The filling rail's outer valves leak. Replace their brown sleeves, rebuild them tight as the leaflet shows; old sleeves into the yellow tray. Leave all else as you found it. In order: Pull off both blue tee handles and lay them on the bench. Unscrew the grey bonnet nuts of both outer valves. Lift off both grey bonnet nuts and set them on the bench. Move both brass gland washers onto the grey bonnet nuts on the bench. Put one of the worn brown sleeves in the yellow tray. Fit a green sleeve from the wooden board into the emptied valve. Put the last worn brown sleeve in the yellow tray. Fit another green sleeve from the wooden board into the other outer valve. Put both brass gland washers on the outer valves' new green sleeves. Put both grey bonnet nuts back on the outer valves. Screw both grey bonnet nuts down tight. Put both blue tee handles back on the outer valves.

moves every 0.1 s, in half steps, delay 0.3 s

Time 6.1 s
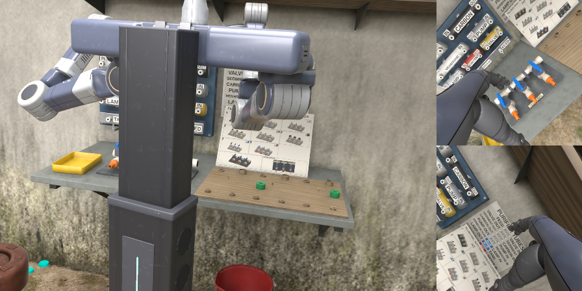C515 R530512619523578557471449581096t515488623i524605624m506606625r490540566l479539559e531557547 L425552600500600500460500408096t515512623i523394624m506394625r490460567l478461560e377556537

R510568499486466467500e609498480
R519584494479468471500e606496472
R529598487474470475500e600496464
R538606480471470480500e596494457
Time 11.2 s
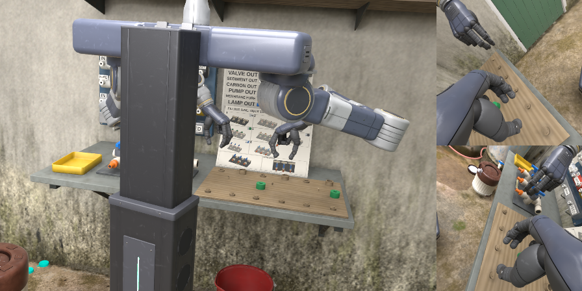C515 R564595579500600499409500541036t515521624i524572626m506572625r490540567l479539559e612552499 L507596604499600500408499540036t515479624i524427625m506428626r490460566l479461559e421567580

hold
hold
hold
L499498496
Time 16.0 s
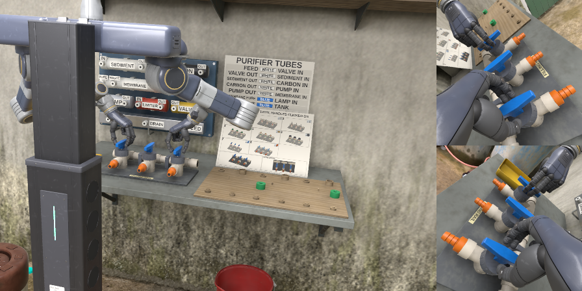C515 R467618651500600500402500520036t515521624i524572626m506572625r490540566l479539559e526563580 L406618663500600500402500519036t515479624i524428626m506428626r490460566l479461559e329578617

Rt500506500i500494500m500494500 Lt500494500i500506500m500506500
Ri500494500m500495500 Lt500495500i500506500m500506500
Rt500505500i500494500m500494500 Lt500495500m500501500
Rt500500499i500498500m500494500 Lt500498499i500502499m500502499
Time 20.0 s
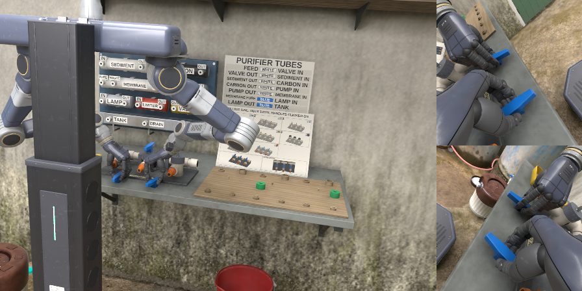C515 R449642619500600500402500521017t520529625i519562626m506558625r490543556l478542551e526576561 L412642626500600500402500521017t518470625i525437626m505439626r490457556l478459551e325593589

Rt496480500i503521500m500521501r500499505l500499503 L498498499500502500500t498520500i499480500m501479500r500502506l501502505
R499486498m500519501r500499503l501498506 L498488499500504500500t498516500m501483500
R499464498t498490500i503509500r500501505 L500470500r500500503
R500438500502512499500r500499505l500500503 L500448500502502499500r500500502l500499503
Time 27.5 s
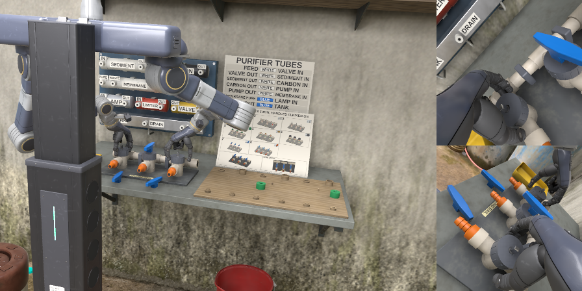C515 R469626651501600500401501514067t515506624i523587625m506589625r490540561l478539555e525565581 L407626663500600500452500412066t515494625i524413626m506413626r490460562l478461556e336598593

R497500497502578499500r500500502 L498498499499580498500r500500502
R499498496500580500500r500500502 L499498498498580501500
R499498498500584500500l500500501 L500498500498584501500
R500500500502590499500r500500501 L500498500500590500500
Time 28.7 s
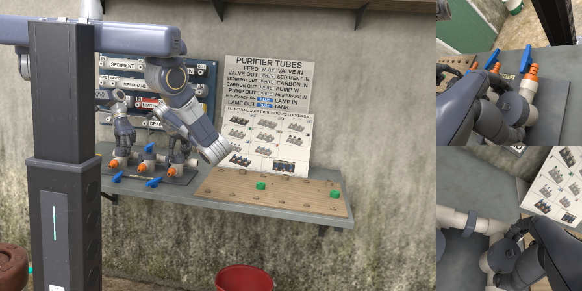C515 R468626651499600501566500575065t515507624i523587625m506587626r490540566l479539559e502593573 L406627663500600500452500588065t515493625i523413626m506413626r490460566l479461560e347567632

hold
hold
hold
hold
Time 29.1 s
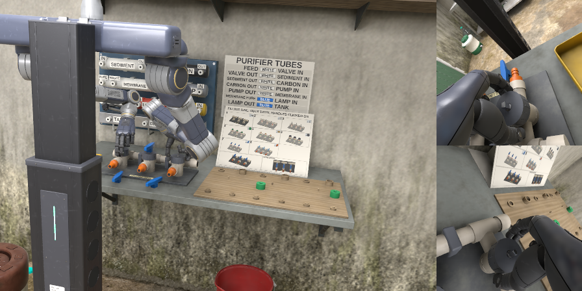C515 R468626651500600501592499539065t515507624i523587625m506587626r490540566l479539559e494593582 L407626663500600500495500600065t515493625i523413626m506413626r490460566l479461560e358562637

R500500500
hold
hold
Rt500502500i500498500m500498500 Lm500502500
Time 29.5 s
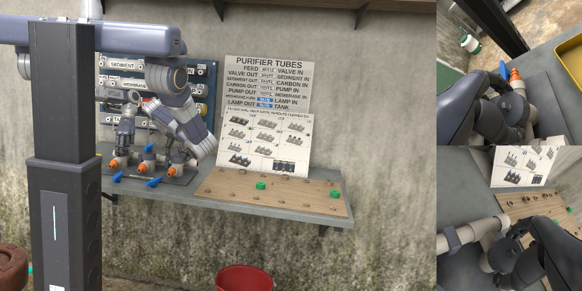C515 R468626651500600500592499539065t515507624i523587625m506587626r490540566l479539559e494593583 L407626663500600500495500600065t515493625i523413626m506413626r490460566l479461560e358562637

Rt500505500i500495500m500495500 Lt500496500i500503500m500505500
Rt500505500m500495500
Rt500505500i500495500m500495500 Li500503500m500506500
Rt500499500i500495500m500495500 Lt500496500i500504500m500506500
Rt500499500i500495500m500495500 Lm500506500
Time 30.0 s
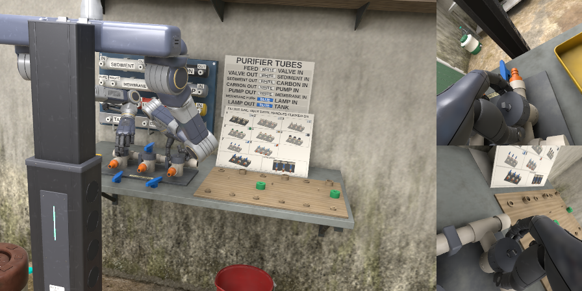C515 R468626651500600500592500539059t515510624i523583625m506584626r490540566l479539559e494592583 L406626663500600500495500600061t515491625i523415626m506416626r490460566l479461560e358562637

Ri500499500m500498500 Lt500496500i500504500m500501500
Rt500507500i500498500m500497499 Lt500501500i500505500m500500499
Rt501515499i500495499m500494498r500500497l500501498
Rt501521498i499491499m500491498l501500497 Lt500496500i500501500m500505499
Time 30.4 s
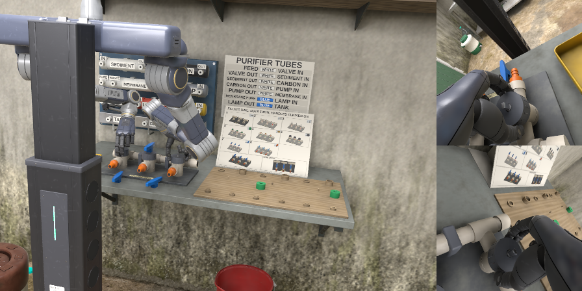C515 R468626651500600500592499539054t515510624i523579625m506579626r490540566l479539559e494592583 L407626663500600500495500600054t515489625i523419626m506421626r490460566l479461560e358562637

Rm500491498r500500497l501501497 Lt501488499i500505499m500508499r500499498l500500498
Rt501520498i499489499m500489498r500500497l501501498 Lt501481498i499508499m500511498r500500497
Rt501519497r500500497l501500498 Lt501481497i499509498l501500497
R501500498500466500500l500500498 L499500498500466500500t501480497i499510498m500512497r500500497l501499497
R502500499500420500500t501520497r500500497l500500498e554502444 L499500498502420499500r500500497e433528478
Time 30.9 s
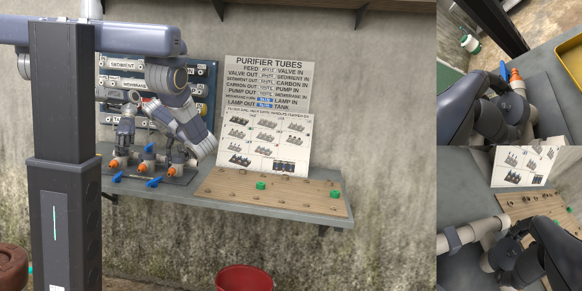C515 R468626651500600500592500539051t515513625i524579625m506578625r490540563l479539557e494593583 L407626663500600500495500600052t515488625i524420626m506421626r490460565l479461559e358562637

R499500498500396500500 L499500496502394499500i499511499l500500498
R499500496500388500500i499491499m500491498r500501497l500501498e576484427 L499500498500388500500t502481497i499510499r500500497l500500498e407548447
R499500496500386500500 L498500499499388498500
R499500496500388500500e584442460 L497500497499388498500r500499497l500499498
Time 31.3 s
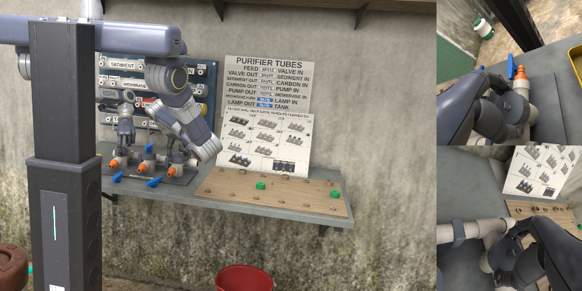C515 R468626651500600500577500564050t516512624i524577625m506577625r490540560l479540554e499593577 L407627663500600501466499594050t514487624i524421625m507421625r490460561l479460556e351565634

R499500496500396500500t499520497r500501499l500501498 L499500496500396500500
R498500494498406501500 L499500496500406500500e456538432
R500500494498414501500 L499500496499412498500t503481497r500499498l500499498
R501500496498418501500t500518497i499489498m500489497r499501499 L499500496500416500500
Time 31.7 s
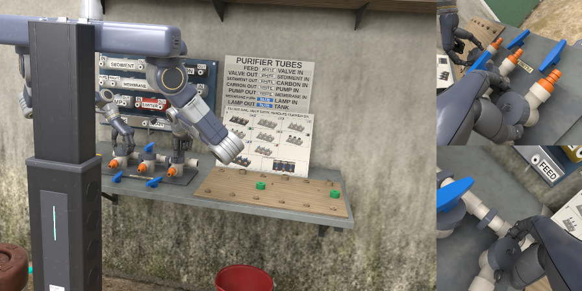C515 R468626651501600500501500600050t516513624i524578626m506578626r490541557l479541552e517586564 L407626663500600500407500536050t514487624i524421625m507422625r490460559l479460554e331576620

R503500495498420501500 L499500496500420500500
R501500498498418501500 L499500496502418499500r499498499l500499499
R501500498498412501500 L500500494501414502500
R501500498500406500500 L501500496500408500500
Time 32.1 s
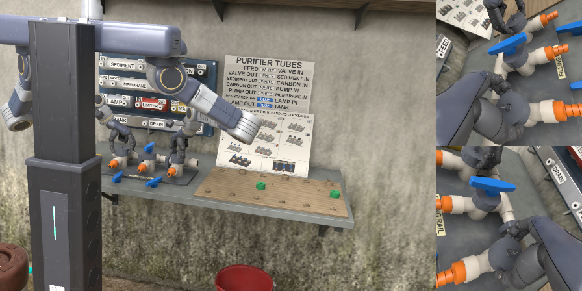C515 R468626651501600500438501579050t515514624i524579626m506579626r490542556l478542551e528569567 L406626663500600500405500468050t514487624i524421625m507422625r490458556l478459551e324584606

R501500498500398500500 L501500496500400500500
R501500498498392499500e449472601 L501498496501392502500e577532498
R501498498498388499500 L503500495501388502500
R501498498498386499500 L501500496500388500500e574498553
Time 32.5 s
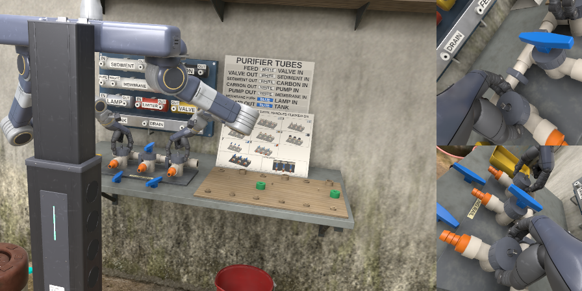C515 R468626651501600501403500524050t515514624i524579625m506579625r490542556l478542551e525566578 L406626663501600500445500417051t515487624i524421625m507422625r490457555l478458550e332595595

R501500498499388498500t502518498r500501500 L501498496500388500500
R499498498499394498500e417466573 L503498497501394502500
R499498498499432498500 L503498495501432502500
R500498500500476500500 L503498495499474502500
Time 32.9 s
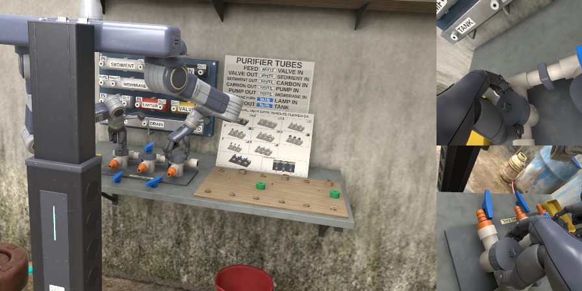C515 R468626651500600500418500442050t514514624i524579625m506579625r490542556l478542551e512560599 L406626663501600500526500403051t515487624i524421625m507422625r490457555l478458550e348599598

R501498498500496500500
hold
Rt501515498i499491499m500491498 L503498497500502500500t502484498i499507499m499509498
R502498499500504500500t501506500i500497500m500497500 L503498497500504500500t501494500i500503500m500504500
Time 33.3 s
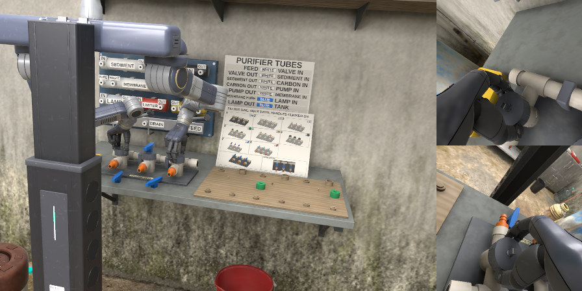C515 R468626651500600500458500409050t515513624i524579625m506578625r490543556l478542551e501556609 L406626663500600500571500429050t515487624i524422625m507422625r490457555l478458550e359597607

R502498499502508499500t500499500i500501500m500501500 L503498497500508500500t500501500i500499500m500499500
R501500498502512499500t500498500i500502500m500502500 L501498498500512500500t500502500i500498500m501498500
R501500498500520500500t501497500i500503500m500503500 L501500498500518500500t500503500i500497500m500497500
R499500498500552500500t501496500i500504500m500503500 L501500498500552500500t500504500i500496500m500496500e460508479
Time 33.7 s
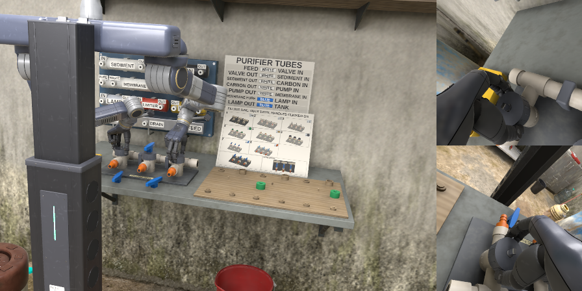C515 R468626651500600500457500410051t515513624i524579625m506579625r490543556l478542551e501556609 L406626663500600500570500429051t515487624i524421625m506422626r490457555l478458550e359597607

R499500498500588500500t500495500i500505500m500506500r500500503l500499501e562522448 L499500498500588500500t500504500i500495500m500493500r500501502l500501501
R499498496500606500500t500497500m500504500r500498506l501498505 L499498496500604500500r500502506l501502505
R499496496502610499500r500499504l500498504e572532412 L500498494500610500500t500501500m500497500r500502505l500502504e431506445
R499496498502610501500m501500500r500498506l501499506 L499498496502610499500r500502507l501502506
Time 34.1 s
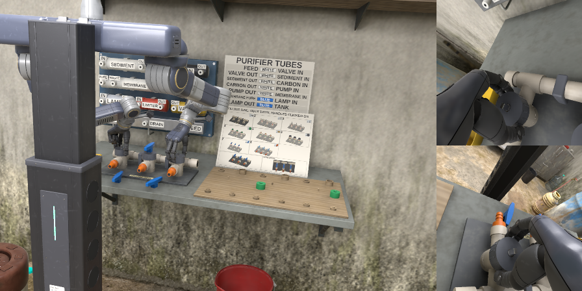C515 R468626651501600500439500421058t515510625i524583625m506583626r490543556l478542551e506558605 L407626663500600500553500415058t515491624i524418625m506418626r490457555l478458550e354598604

R499498498502608501500r500498503e553526405 L498500499502608499500e427472499
R498498499501600502500r500498503l501500504 L498500501500600500500m500501500r500501504l501500504
R498498499501592502500r500500502l500500502 L498500501499592498500r500500502l501500502
R498498499502586501500r500500502e516518441 L498498501499586498500
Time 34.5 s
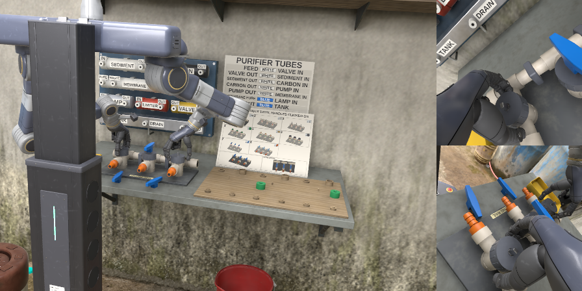C515 R468626651501600500400501492064t515507625i524586625m506586626r490542562l478540555e521564586 L407626663500600500473500404065t515493624i524414625m506413626r490459561l478460555e339599593

R497498497502582501500e502530449 L496498499500580500500r500500501l500500501
R499498496500578500500 L498498499498578499500
R499500498500580500500 L500498500498580499500
R500500500500584500500 L500498500500584500500
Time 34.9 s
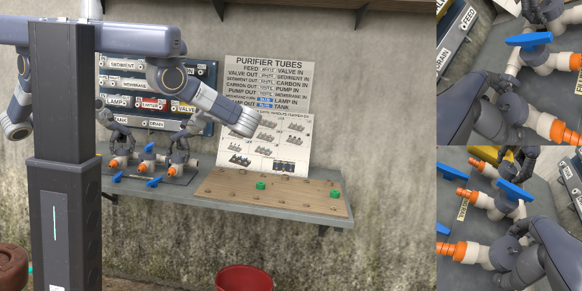C515 R468626651501600500420501560064t515507625i524586625m507586626r490540565l479539559e528568570 L407626663500600501416500446064t515493624i524414625m506414626r490460565l479461559e325589601

R500498500502590499500 L500498500500590500500
R500498500501598498500 L500498500500598500500
R499500498499606498500 L501498498500604500500
R501500498500610500500e416546553 L501498498500608500500e585446573
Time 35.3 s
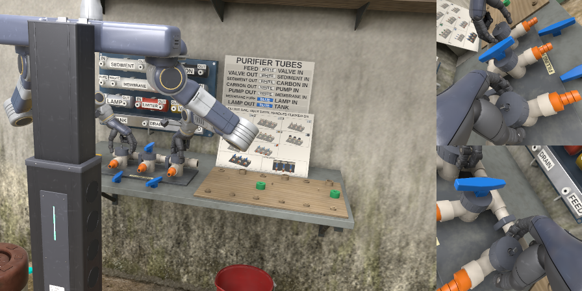C515 R468626651500600499470500595064t515507625i524586625m507586626r490540566l478539559e524578563 L406626663499600500400499505064t515493624i524414625m506414626r490460566l478461560e326579613

R501502498499610498500 L500498500500610500500
R501502498498610499500e425506583 L500498500500608500500
R500502494498600499500 L501500498500598500500
R498500494499558498500 L499498498500558500500
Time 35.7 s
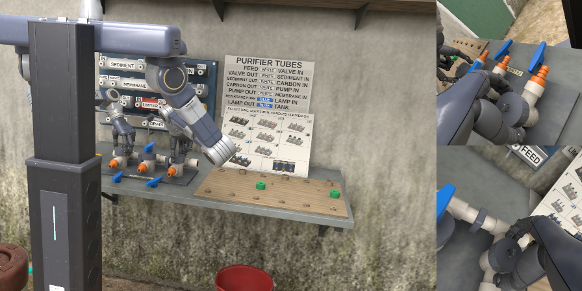C515 R468626651499600501547500588064t515507625i524586625m507586626r490540566l478539559e507592569 L406626663500600500434500575064t515493624i524414625m506414626r490460566l478461560e341569629

R496498495499518498500 L499498496501518502500
R499498496 L499498496
hold
Rt500505500i500495500m500495500 Lt500495500i500505500m500505500
